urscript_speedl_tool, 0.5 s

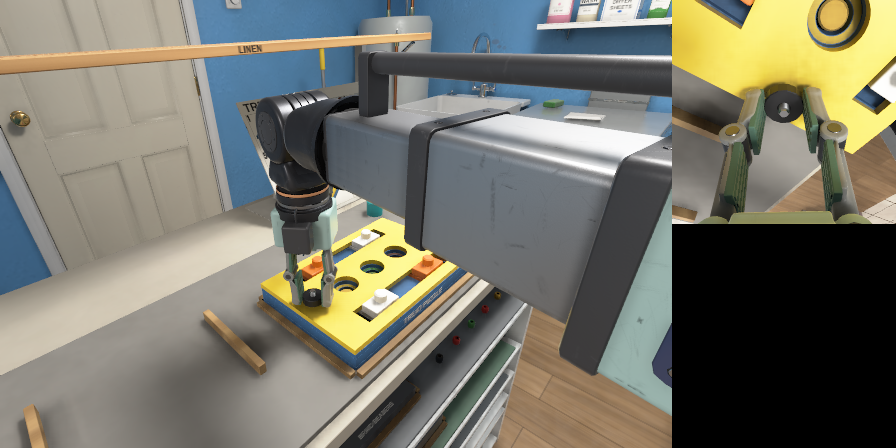R -47 316 405, 0 100 0, 98 0 -18, 29. Camera 387, -2 46 89, 100 4 0

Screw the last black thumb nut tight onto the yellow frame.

speedl(in_tool([-0.002, -0.001, 0.000, 0.00, -0.01, 2.05]), a=5)
rq_move(194)
